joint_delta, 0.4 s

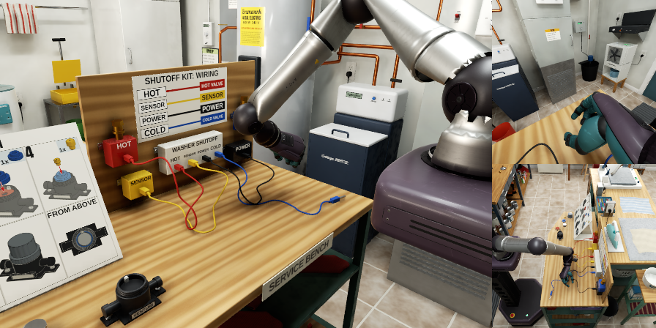R joints 25 65 38 95 92 -86 29, 533 -159 104, 44 -47 -77, -74 -68 0, 15, tips 15 25 124, 15 68 125, 6 43 74, -10 40 66, -21 39 60. Torso joints 825. Base. Camera -41 624 467, 64 -68 -37, -72 -69 2

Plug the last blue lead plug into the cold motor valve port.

R510539514449687414660501i500500500m500500500r500500500l500500500 B500500500
